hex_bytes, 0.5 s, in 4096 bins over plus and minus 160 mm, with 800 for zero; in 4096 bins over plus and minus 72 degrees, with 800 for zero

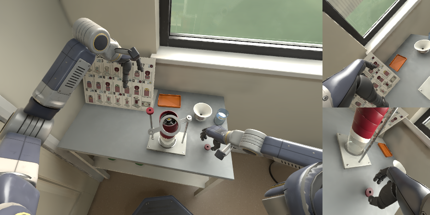R 224 637 288, -1 100 0, -50 -1 87, 43, tips 15 17 125, 24 76 125, 6 76 126, -10 40 66, -22 40 59. L -114 380 462, 0 100 0, -42 0 -91, 96, tips 15 12 123, 23 -102 125, 6 -106 125, -10 -40 66, -21 -39 59. Base. Head -5 52. Camera 684, 0 79 62, 100 0 0

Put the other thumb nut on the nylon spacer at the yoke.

7F67C08728008008008C2800800800800800800800800800800800800800800800800800800800800800000800800800800800800800800800800800800800800800800800800800800
